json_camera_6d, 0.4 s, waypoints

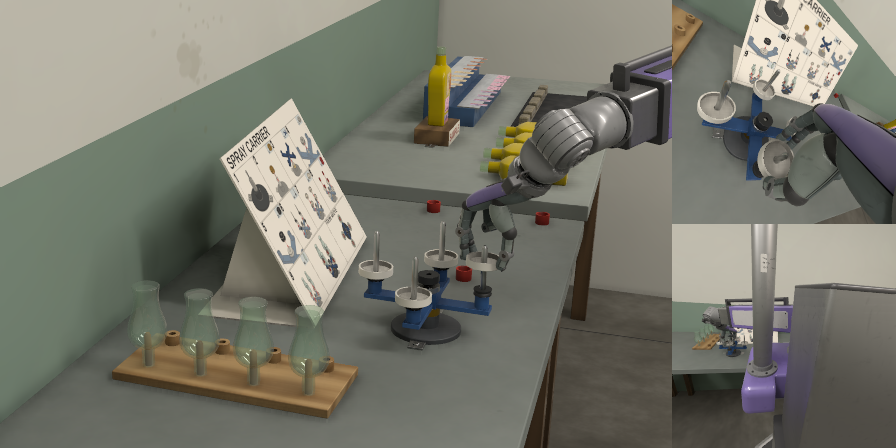R 221 47 1641, -2 94 33, -68 -25 69, 46, tips 15 14 122, 25 75 123, 6 75 123, -8 29 64, -17 31 56. Base. Camera 720, 2 -94 -33
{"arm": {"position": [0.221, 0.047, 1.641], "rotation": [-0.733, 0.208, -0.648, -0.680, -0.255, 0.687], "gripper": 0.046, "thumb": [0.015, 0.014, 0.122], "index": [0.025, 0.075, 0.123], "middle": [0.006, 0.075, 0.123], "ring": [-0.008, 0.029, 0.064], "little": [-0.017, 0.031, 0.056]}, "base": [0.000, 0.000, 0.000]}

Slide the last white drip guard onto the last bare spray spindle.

{"arm": {"position": [0.221, 0.079, 1.653], "rotation": [-0.733, 0.208, -0.648, -0.680, -0.254, 0.687], "gripper": 0.031, "thumb": [0.016, 0.026, 0.120], "index": [0.024, 0.069, 0.123], "middle": [0.006, 0.067, 0.121], "ring": [-0.008, 0.029, 0.063], "little": [-0.016, 0.031, 0.057]}, "base": [0.000, 0.000, 0.000]}
